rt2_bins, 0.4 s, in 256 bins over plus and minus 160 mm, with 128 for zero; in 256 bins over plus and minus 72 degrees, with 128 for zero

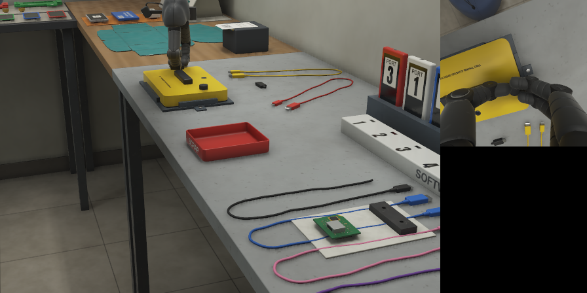R 664 -440 889, 0 0 -100, 92 39 0, 4, tips 0 -16 158, 15 2 155, -15 19 160. Base. Camera -636 -1196 1278, 83 41 -37, 44 -90 -1

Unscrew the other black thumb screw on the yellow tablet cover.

0 126 124 128 129 128 202 255 128 130 127 128 126 127 128 124 126 128 128 128
